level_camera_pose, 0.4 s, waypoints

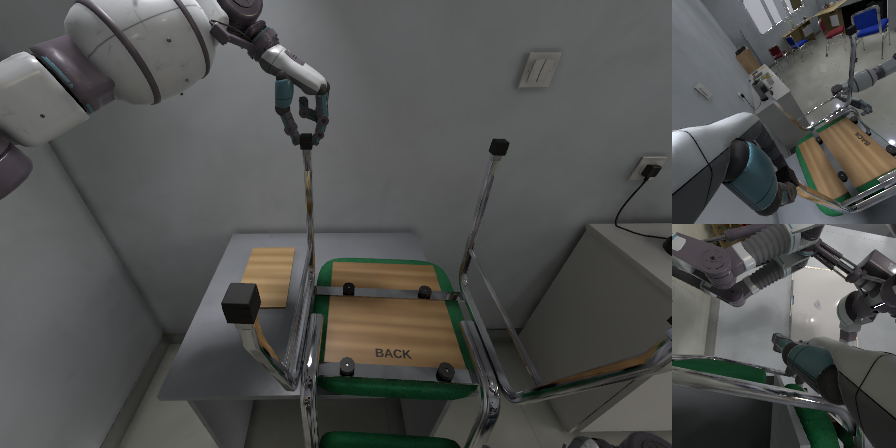R 320 701 213, -69 37 62, -72 -33 -61, 0, tips 83 118 98, 33 101 130, 7 105 137. L -63 196 599, 1 100 0, -100 1 2, 8, tips 23 -38 153, 24 -77 155, 9 -56 78. Base. Head 0 35. Camera 1397, 0 58 81, 100 0 0
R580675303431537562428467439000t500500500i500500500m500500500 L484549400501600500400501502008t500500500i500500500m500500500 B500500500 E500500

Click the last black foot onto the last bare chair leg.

Rt501500500 L484552400501600500400501502000t505472490i505527489
